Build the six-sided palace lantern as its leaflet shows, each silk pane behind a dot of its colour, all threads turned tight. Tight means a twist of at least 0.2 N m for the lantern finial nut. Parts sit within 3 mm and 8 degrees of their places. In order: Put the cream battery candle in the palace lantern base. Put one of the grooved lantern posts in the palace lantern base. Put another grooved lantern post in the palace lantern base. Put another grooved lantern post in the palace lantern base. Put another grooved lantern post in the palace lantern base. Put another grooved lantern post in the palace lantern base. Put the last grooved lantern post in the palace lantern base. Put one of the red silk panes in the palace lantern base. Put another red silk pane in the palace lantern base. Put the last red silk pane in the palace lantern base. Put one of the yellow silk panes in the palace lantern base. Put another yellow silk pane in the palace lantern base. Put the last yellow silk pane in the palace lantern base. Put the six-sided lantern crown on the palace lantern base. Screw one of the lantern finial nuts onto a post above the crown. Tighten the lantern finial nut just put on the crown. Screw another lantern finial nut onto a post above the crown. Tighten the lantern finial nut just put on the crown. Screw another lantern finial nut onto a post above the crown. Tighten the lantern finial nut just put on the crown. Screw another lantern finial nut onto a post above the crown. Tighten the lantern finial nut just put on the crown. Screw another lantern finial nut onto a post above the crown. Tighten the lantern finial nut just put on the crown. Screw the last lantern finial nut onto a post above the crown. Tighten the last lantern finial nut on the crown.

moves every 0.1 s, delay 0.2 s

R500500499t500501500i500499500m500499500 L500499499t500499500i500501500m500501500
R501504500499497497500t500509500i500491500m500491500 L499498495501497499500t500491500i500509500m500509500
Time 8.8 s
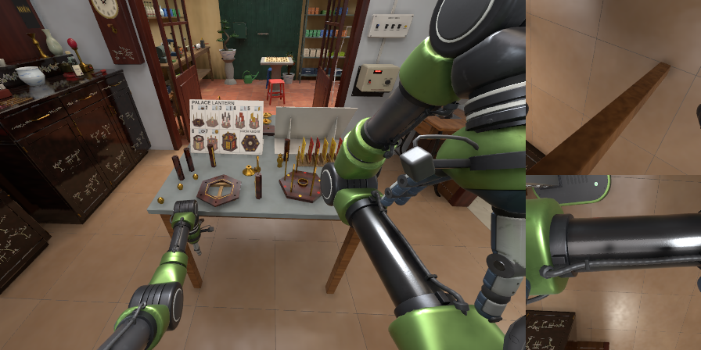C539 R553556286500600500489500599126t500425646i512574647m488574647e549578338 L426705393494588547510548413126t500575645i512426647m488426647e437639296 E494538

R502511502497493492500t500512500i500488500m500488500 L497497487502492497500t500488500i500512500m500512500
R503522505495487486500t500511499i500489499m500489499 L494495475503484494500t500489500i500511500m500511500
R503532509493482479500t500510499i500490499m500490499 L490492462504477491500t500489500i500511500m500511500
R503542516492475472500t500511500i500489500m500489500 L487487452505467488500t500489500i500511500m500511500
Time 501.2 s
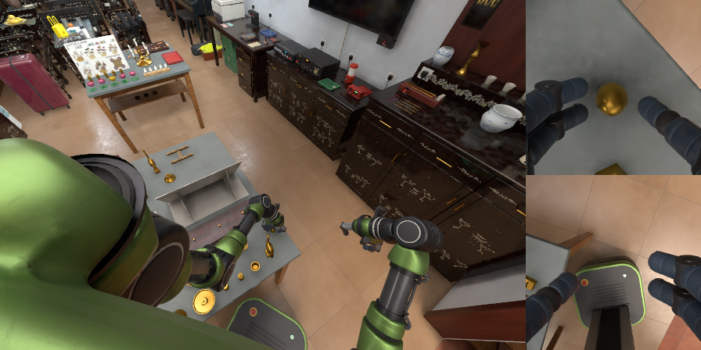C553 R579669309510599514584500445053t500464645i512535646m488534646e559658224 L514749350500600500594500467038t500528646i512473647m488473647e465657284 E528553

L499500499
hold
Lt500495500i500504500m500505500
Li500505500m500506500
L500499499t500495500i500505500m500506500
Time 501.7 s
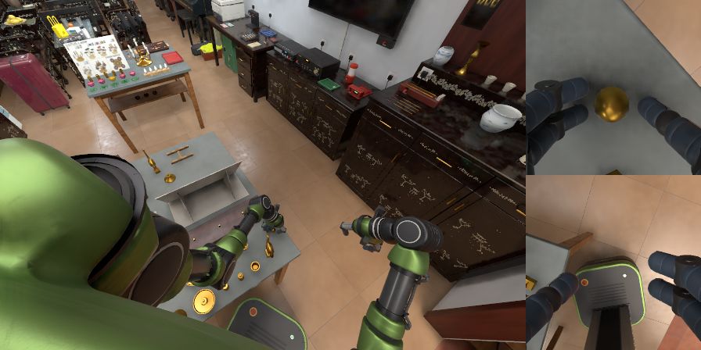C553 R579669309510599514584500445053t500464645i512535646m488534646e559658224 L514751350500600500594500467036t500527646i512474646m488474647e466657285 E528553

Lt500495500i500505500m500506500
Lt500495500i500505500m500506500
Lt500495500i500505500m500506500
Lt500495500i500505500m500506500
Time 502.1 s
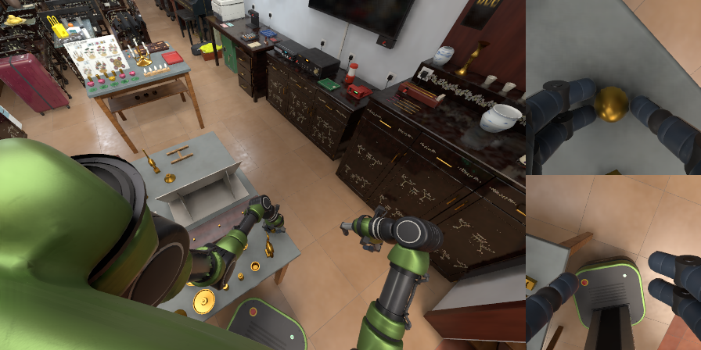C553 R579669309510599514584500445053t500464645i512535646m488534646e559658224 L514751350500600500594500467024t500521646i512479646m488481647e466657285 E528553

Lt500500499i500505500m500501499
Lt500497499i500501500m500503499
Lt500494498i500503499m500505498
Lt500490497i500504498m500507498
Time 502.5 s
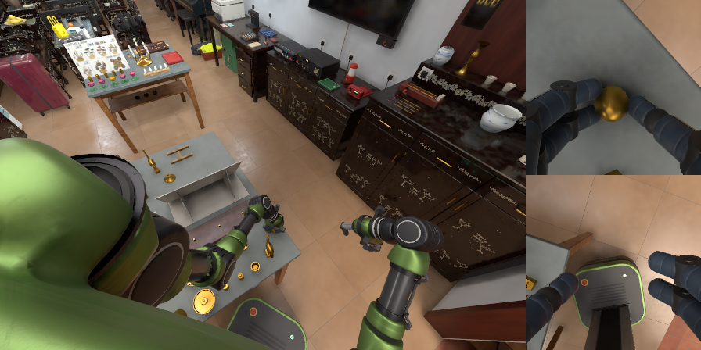C553 R579669310510599514584500445053t500464645i512535646m488534646e559658224 L514751350500600500594500467019t500519646i512483647m488484647e466657285 E528553

Lt500493498i500504498m500506498
hold
hold
L500489500
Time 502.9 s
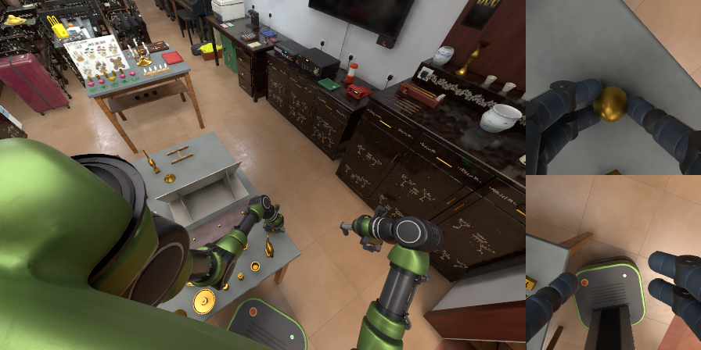C553 R579669309510599514584500445053t500464645i512535646m488534646e559658224 L514751350500600500594500467017t500518645i512483646m488484647e466657285 E528553

L500477500
L500462500
L499451499
L496441499
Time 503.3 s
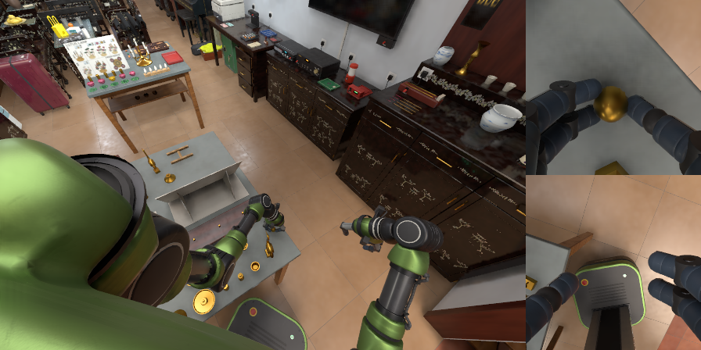C553 R579669309510599514584500445053t500464645i512535646m488534646e559658224 L514744350500600500594500467017t500518645i512483646m488484647e464657282 E528553

L492436502500498500500t500493497i500505498m500507497
L482435506501495499500t500492497i500506498m500508497
L471437510503491499500t500491497
L460441513504488499500
